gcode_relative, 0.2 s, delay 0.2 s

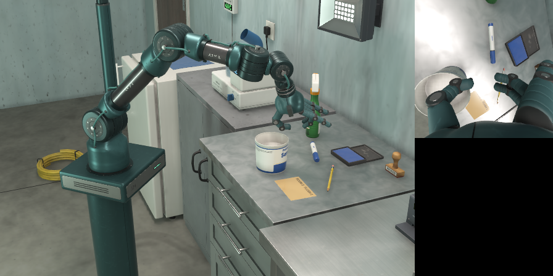R 716 92 135, 17 33 -93, 92 27 27, 36, tips 0 -28 128, 35 101 131, 12 26 131, -12 27 130, -35 102 129. Camera 1173 -1590 900, -38 82 -42, 91 41 -3

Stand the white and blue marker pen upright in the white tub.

G91 G1 X19.7 Y12.0 Z-35.1 A4.6 B2.5 C-3.3 S37.0
